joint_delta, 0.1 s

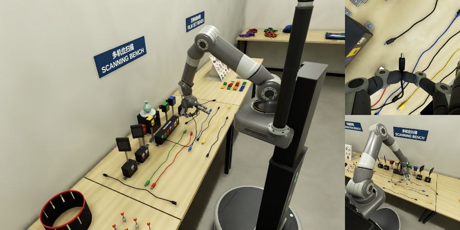R joints -24 47 -25 109 7 32 110, 572 -23 107, 1 -19 -98, -58 -80 15, 0, tips 0 -14 158, 30 118 163, 0 8 160, -30 118 163. Torso joints 877. Base. Camera -272 1027 956, 60 -60 -52, -74 -67 -8

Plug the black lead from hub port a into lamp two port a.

R437459500578436451488500t500503499i500502498m500495497r500502498 B500500500
